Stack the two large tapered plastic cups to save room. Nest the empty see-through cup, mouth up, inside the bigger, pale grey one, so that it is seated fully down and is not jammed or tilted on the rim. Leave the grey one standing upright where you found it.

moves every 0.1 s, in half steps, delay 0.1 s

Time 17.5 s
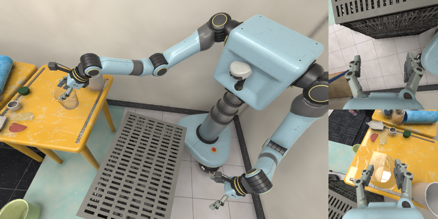C554 R400637370428569492480491598059e507622411 L577687276461592495535520591104e659663323

R514452578500506500500
R515462584500508500500
R519472590500508500500
R520480597500508498500
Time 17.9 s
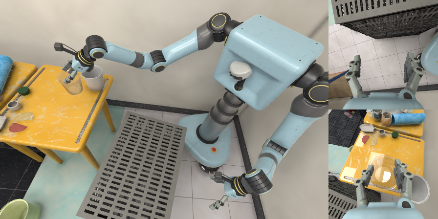C554 R403627386428569495484491598059e505626422 L577687276461592495535520591104e659663323

R520490601500508498500
R519496605500510500500
R521502605500510500500
R522502601500508500500
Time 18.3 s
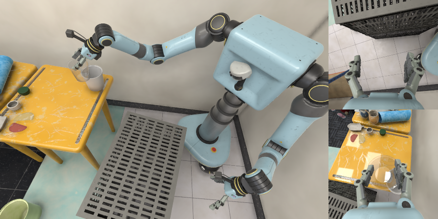C554 R408626407428569499490491599059e505629442 L577687276461592495535520591104e659663323

R517502584502506498500
R512500562502506498500
R506500537
R504500519
